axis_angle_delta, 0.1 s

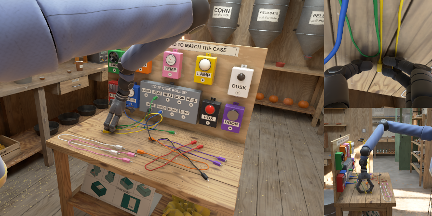R 726 50 7, -11 26 -96, -92 -40 0, 22, tips 0 -24 159, 15 21 159, -15 20 160. Base. Camera -7 -684 542, 80 48 -37, 54 -84 8

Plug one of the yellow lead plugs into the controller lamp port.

position: -0.1 0.0 -0.2; rotation: 0.21 -0.95 -0.23 0.1; gripper: 1.5; thumb: 0.0 0.4 0.0; index: 0.0 -0.3 0.1; middle: 0.0 -0.5 0.1
base: 0.0 0.0 0.0
